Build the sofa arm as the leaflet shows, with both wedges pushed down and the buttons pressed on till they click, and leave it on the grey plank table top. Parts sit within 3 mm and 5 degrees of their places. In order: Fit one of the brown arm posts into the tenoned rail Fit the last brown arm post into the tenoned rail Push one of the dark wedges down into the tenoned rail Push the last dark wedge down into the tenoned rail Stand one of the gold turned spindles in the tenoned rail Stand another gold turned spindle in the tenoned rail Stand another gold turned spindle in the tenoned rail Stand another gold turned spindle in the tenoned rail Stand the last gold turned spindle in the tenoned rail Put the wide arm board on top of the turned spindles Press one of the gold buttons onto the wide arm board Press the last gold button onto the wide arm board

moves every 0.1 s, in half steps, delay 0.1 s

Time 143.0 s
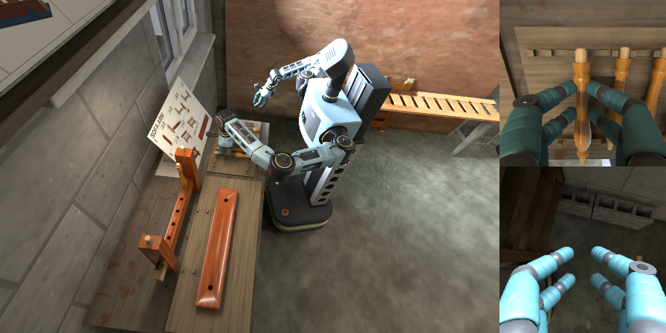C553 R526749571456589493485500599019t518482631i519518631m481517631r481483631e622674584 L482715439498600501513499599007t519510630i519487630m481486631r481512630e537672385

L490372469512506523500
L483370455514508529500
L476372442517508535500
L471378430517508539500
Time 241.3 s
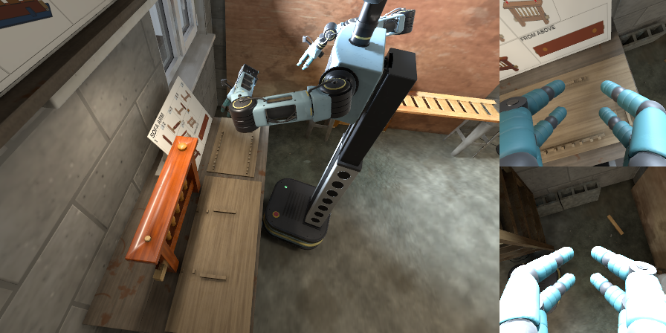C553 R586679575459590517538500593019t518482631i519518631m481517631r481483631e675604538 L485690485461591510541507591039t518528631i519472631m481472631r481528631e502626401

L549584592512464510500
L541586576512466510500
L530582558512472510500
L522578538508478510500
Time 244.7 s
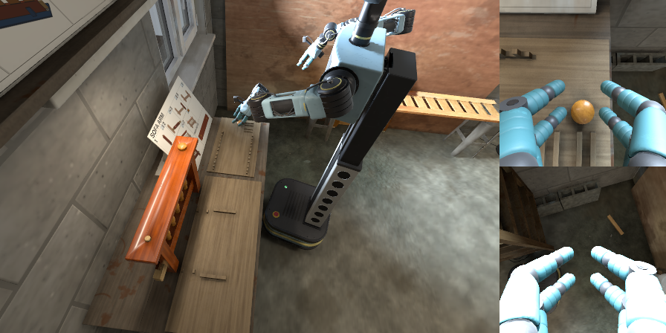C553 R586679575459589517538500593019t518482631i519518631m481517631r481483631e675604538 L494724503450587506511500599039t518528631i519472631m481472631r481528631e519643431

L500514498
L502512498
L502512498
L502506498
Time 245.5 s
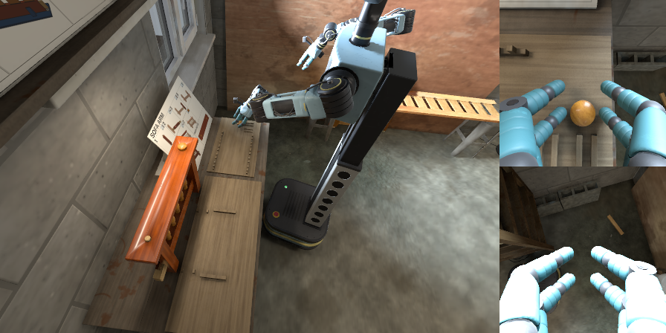C553 R586679575459590517538500593019t518482631i519518631m481517631r481483631e675604538 L494726503450587506512500599039t518528631i519472631m481472631r481529631e520644432

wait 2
Lt500490500i500511500m500511500r500490500
Lt500488500i500512500m500512500r500489500
Lt500499500i500503500m500503500r500498500
Lt500495498i500511496m500512496r500489496
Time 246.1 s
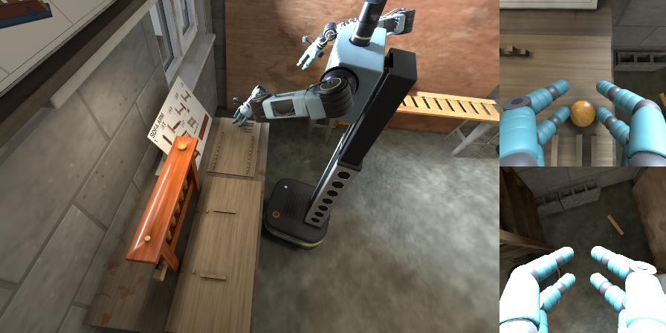C553 R586679575459589517538500593019t518482631i519518631m481517631r481483631e675604538 L494725503450587506512500599022t518519631i519481631m481478632r481522631e520644431

Lt500489495i500520491m500523490r500477491
Lt500481492i500528486m500531485r500469486
Li500520489r500470486
L503498496t500493497i500510495
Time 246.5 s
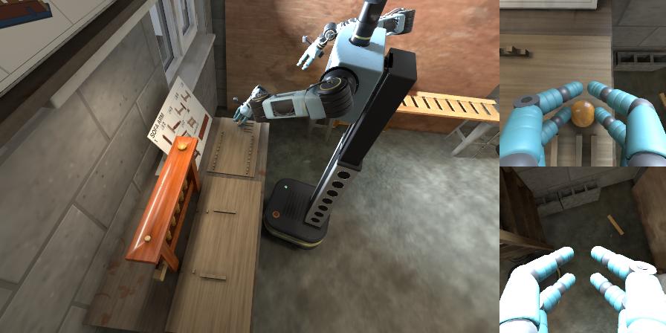C553 R586679575459590517538500593019t518482631i519518631m481517631r481483631e675604538 L494726504450587506512500599000t518509626i519498624m481479631r481521630e520644431

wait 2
Lt500494497
Li500508495m500529486
Lt500495498i500508496r500472487
Li500507496
Lm500528487
hold
Lt500495498
Lr500473488
hold
Li500506497m500527488
Lt500496498
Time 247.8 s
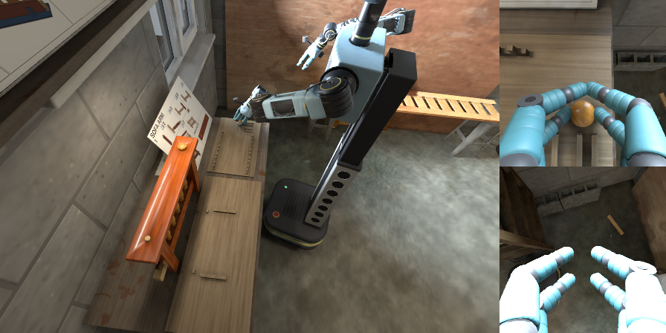C553 R586679575459589517538500593019t518482631i519518631m481517631r481483631e675604538 L494725503450587506512500599000t518509627i519498624m481479631r481521630e520644431

hold
hold
hold
hold
hold
Lt500495498
hold
hold
hold
Lt500496498
hold
hold
hold
hold
Li500506496
hold
hold
Li500507496m500528487
Lt500495498r500472487
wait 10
L500492498
L500474498
L501450496500498500500
L499424494
L498404487
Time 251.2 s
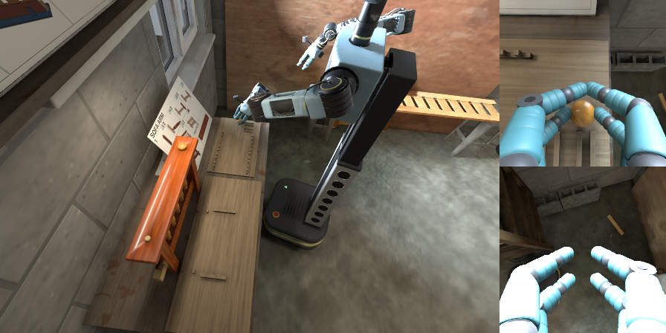C553 R586679575459589517538500593019t518482631i519518631m481517631r481483631e675604538 L494719503450586506511500599000t518509627i519498624m481479631r481521630e517641429

L494382479
L490372464
L485370449
L480376431r500473488
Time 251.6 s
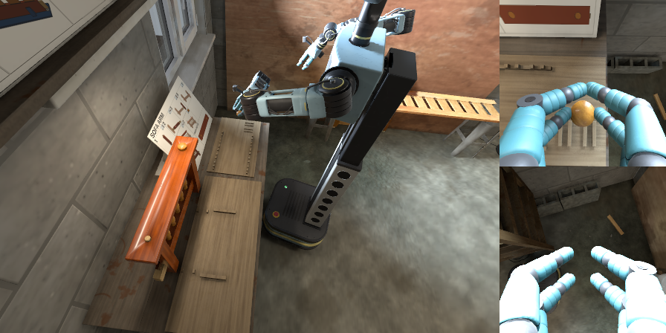C553 R586679575459589517538500593019t518482631i519518631m481517631r481483631e675604538 L493700499450586506511499599000t518509627i519498624m481480631r481521630e509633422

L474384416
L468394403498500500500
L466404393
L463414386
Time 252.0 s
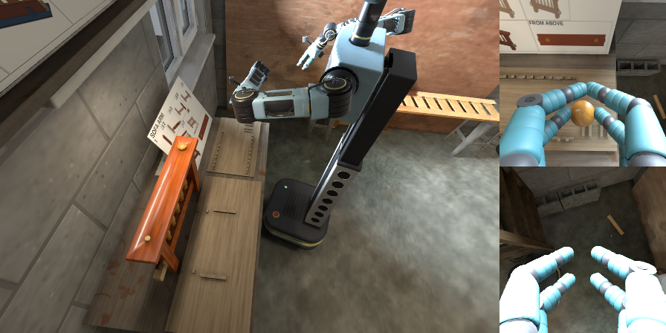C553 R586679575459589517538500593019t518482631i519518631m481517631r481483631e675604538 L489683485450586507512499599000t518509627i519498624m481480631r481521630e502624407

L462424380
L461432375
L462440371
L460444369
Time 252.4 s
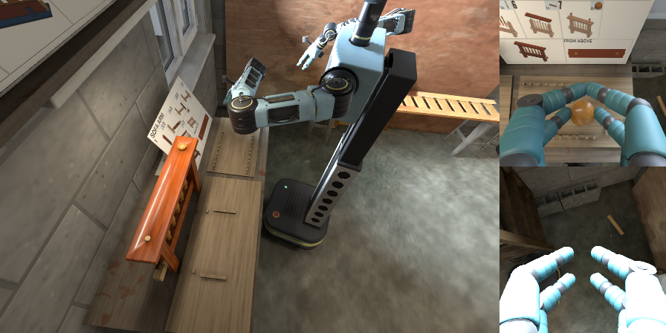C553 R586679575459589517538500593019t518482631i519518631m481517631r481483631e675604538 L483672468450586507512499599000t518509627i519498624m481480631r481521630e501619392

L458450367
L457454365
L457460363
L459464363
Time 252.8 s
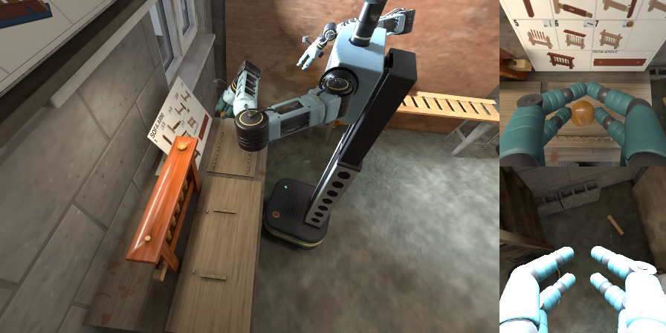C553 R586679575459589517538500593019t518482631i519518631m481517631r481483631e675604538 L476664448450587506512499599000t518509627i519498624m481480631r481521630e507614370

L459466363
L459468363
L459468363
L457470363
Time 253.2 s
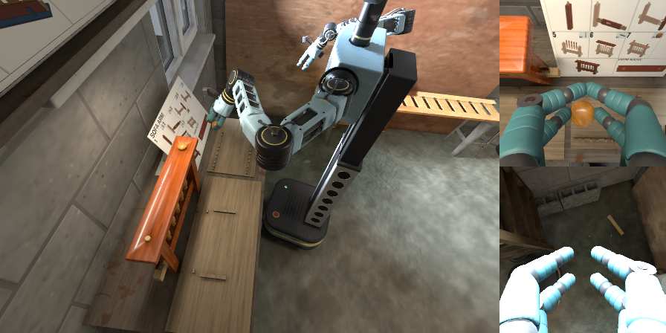C553 R585679575459589517538500593019t518482631i519518631m481517631r481483631e675604538 L469659423451587506511499599000t518509627i519498624m481480631r481521630e523609348

L457472363
L457474363
L459474363
L459474363
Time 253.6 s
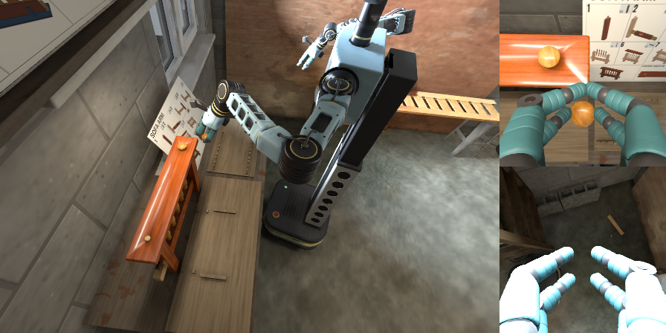C553 R586679575459589517538500593019t518482631i519518631m481517631r481483631e675604538 L463655404451587506511499599000t518509627i519498624m481480631r481521630e534607340

L457474363
L457476363e553496477
L457476363e542500483
L457476365e530504489
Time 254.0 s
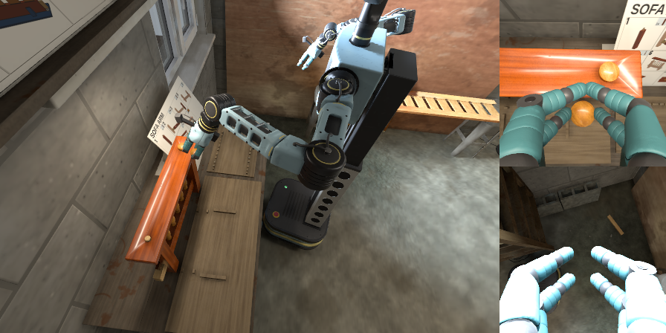C553 R586679575459589517538500593019t518482631i519518631m481517631r481483631e675604538 L455651379451587506511499599000t518509627i519498624m481480631r481521630e546606335

L459478365
L459480363
L459482363
L457484363
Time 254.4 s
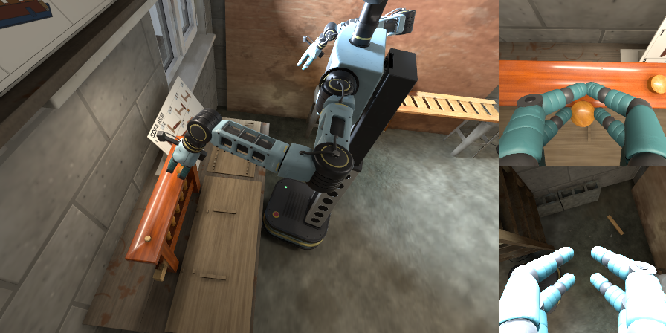C553 R586679575459589517538500593019t518482631i519518631m481517631r481483631e675604538 L449648360451587506511499599000t518509627i519498624m481480631r481521630e548606334

L457486363
L457490365498500502500
L458494367
L461500373
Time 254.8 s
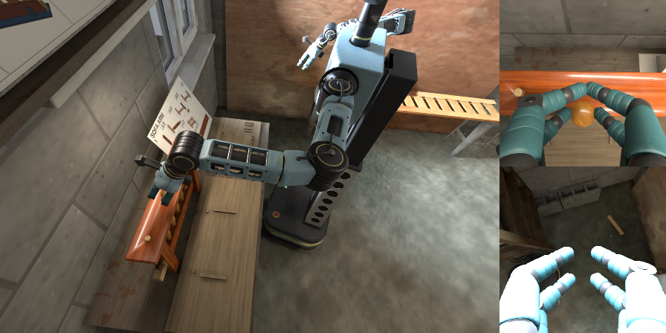C553 R586679575459589517538500593019t518482631i519518631m481517631r481483631e675604538 L441646335451587507512499599000t518509627i519498624m481480631r481521630e544606335

L463506384
L469516401
L473524420
L480530440
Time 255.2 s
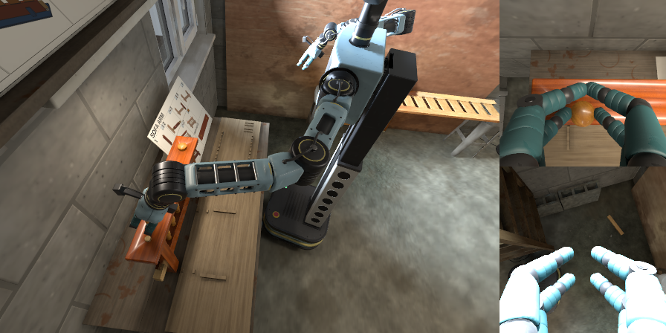C553 R585679575459589517538500593019t518482631i519518631m481517631r481483631e675604538 L436647319451587507512499599000t518509627i519498624m481480631r481521630e537606339

L487530459
L494526475
hold
hold
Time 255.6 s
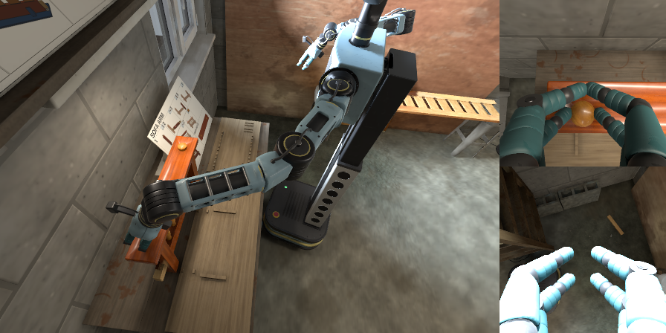C553 R585679575459589517538500593019t518482631i519518631m481517631r481483631e675604538 L434652312450587506512499599000t518509627i519498624m481480631r481521630e529607343

hold
hold
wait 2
L501498504
L501498506
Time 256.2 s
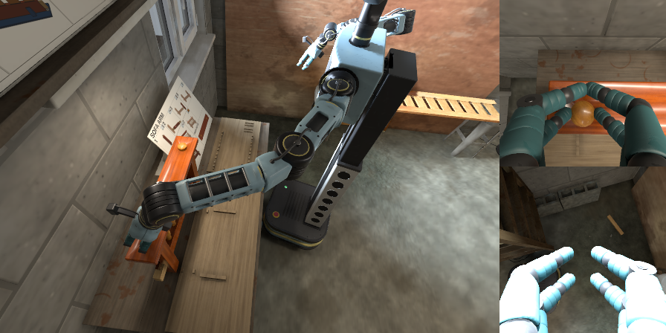C553 R585679575459589517538500593019t518482631i519518631m481517631r481483631e675604538 L434652312450587506511500599000t518509627i519498624m481480631r481521630e529608343

hold
hold
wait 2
L502502502
L502506502
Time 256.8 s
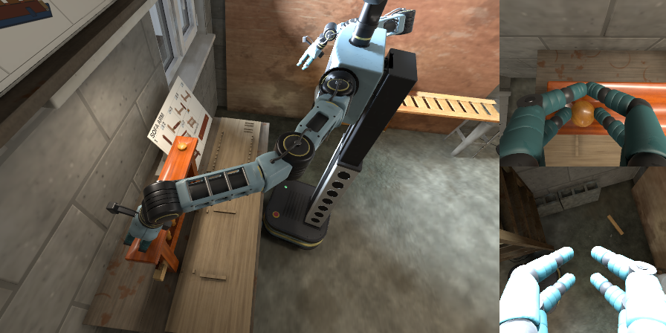C553 R585679575459589517538500593019t518482631i519518631m481517631r481483631e675604538 L433652312450587506511500599000t518509627i519498624m481480631r481521630e529608343

L500508502
L498510502
L498510502
L498510502
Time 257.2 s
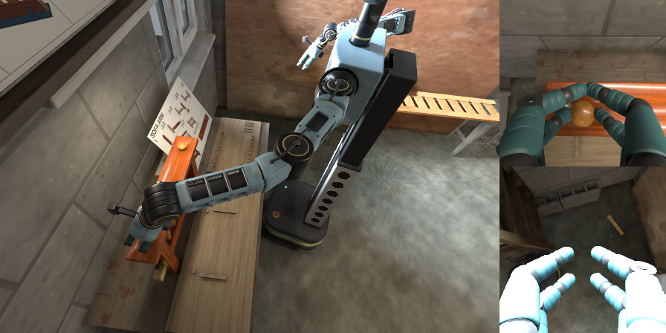C553 R585679575459589517538500593019t518482631i519518631m481517631r481483631e675604538 L433654312450587506511500599000t518509627i519498624m481480631r481521630e529608343

L500510502
L502512502
L504512501
L504512501
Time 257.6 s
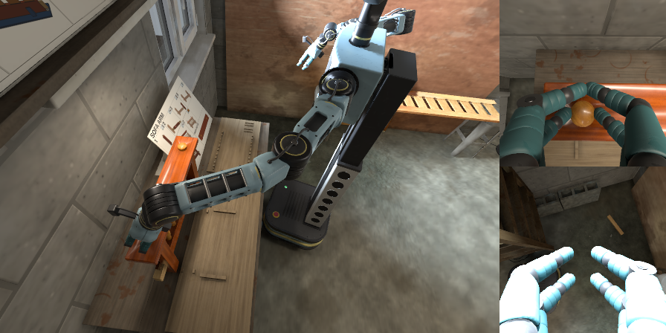C553 R585679575459589517538500593019t518482631i519518631m481517631r481483631e675604538 L433656312450587506512500599000t518509627i519498624m481480631r481521630e528608344

L502512500
L500514500
L500514502r500472487
hold
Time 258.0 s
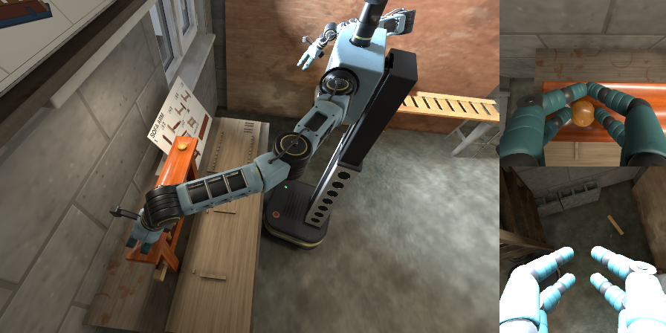C553 R586679575459589517538500593019t518482631i519518631m481517631r481483631e675604538 L433658312450586506511500599000t518509627i519498624m481480630r481521630e528609344

hold
hold
hold
L500500500
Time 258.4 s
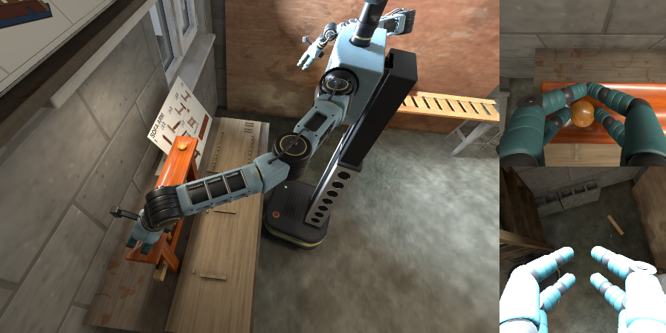C553 R586679575459589517538500593019t518482631i519518631m481517631r481483631e675604538 L433658312450586505511500599000t518509627i519498624m481479630r481520630e528609344

L502494500
hold
hold
hold
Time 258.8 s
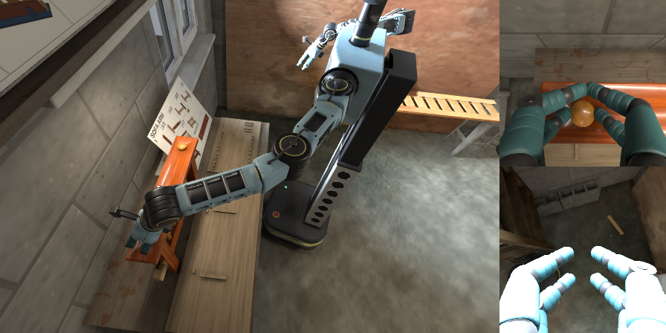C553 R585679575459589517538500593019t518482631i519518631m481517631r481483631e675605538 L432658312450587506512500599000t518509627i519498624m481480630r481521630e528609344

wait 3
Lt500501500i500499500m500520492r500480492
Lt500510503i500486505m500505498r500495498
Lt500517505i500476507m500494501r500506501
Lt500516504i500478506m500493501r500507501
Lm500493501r500507501
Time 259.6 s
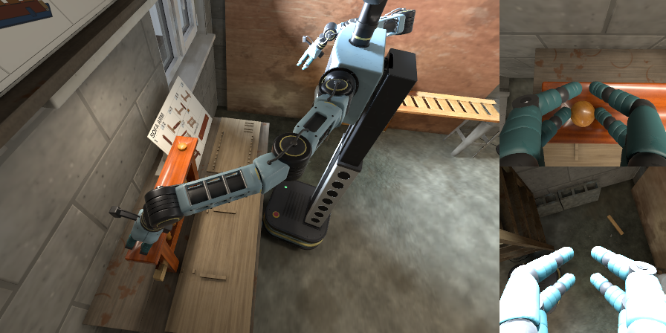C553 R585679575459589517538500593019t518482631i519518631m481517631r481483631e675604538 L433658312450587506511500599022t518521630i519483629m481477631r481523631e529609343

Lm500496500r500504500
Lm500499500r500501500
L500496500
L502480500i500499500
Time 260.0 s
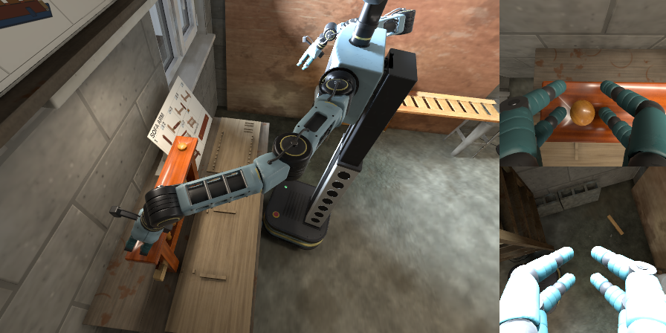C553 R585679575459589517538500593019t518482631i519518631m481517631r481483631e675604538 L433657312450587506511500599038t518528631i519473631m481472631r481528631e529609344

L502462500
L508434501
L514412500
L525394498
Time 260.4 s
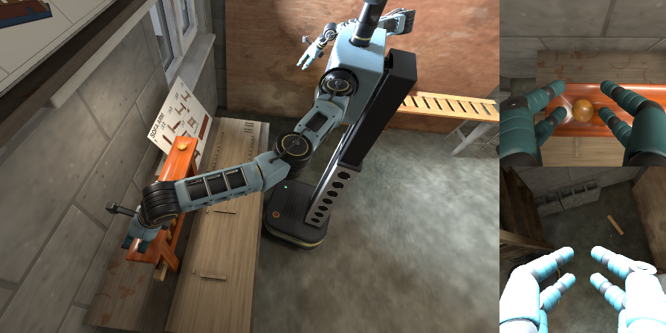C553 R585679575459589517538500593019t518482631i519518631m481517631r481483631e675604538 L433651312450587506511500599039t518528631i519473631m481472631r481528631e529608344

L535384498
L550392494
L560406494
L565428491
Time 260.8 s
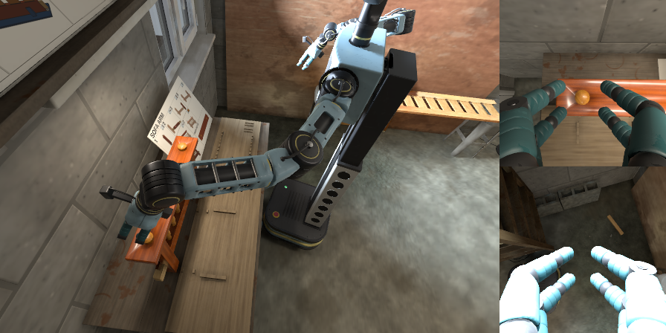C553 R585679575459589517538500593019t518482631i519518631m481517631r481483631e675604538 L438634312450587506511500599039t518528631i519473631m481472631r481528631e532605341

L562444493
L554462495
L543472497
L527484499
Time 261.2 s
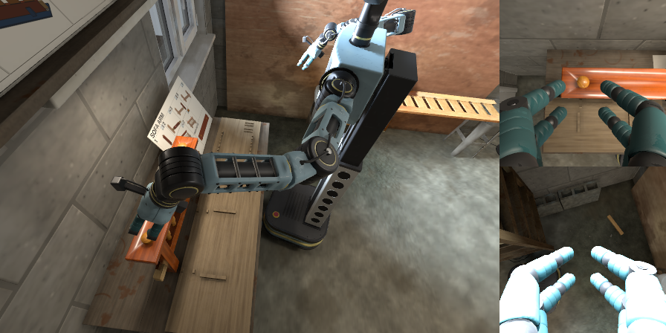C553 R586679575459589517538500593019t518482631i519518631m481517631r481483631e675604538 L448625311450586505511500599039t518528631i519473631m481472631r481528631e540604337

hold
hold
hold
hold
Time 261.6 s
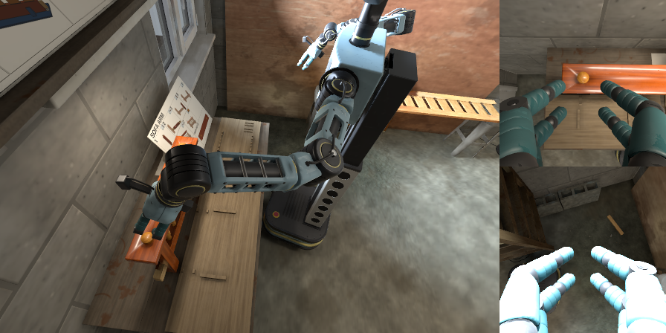C553 R585679575459589517538500593019t518482631i519518631m481517631r481483631e675604538 L450624310450587506511500599039t518528631i519473631m481472631r481528631e542604336

hold
hold
hold
hold
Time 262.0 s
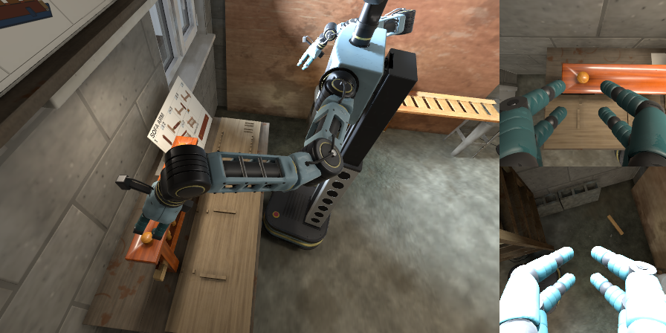C553 R586679575459589517538500593019t518482631i519518631m481517631r481483631e675604538 L450624310450587506511500599039t518528631i519473631m481472631r481528631e542604336

hold
hold
hold
hold
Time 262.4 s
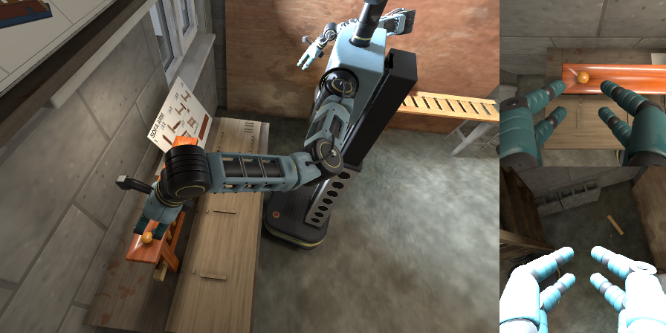C553 R586679575459589517538500593019t518482631i519518631m481517631r481483631e675604538 L450624310450587506511500599039t518528631i519473631m481472631r481528631e542604336

done
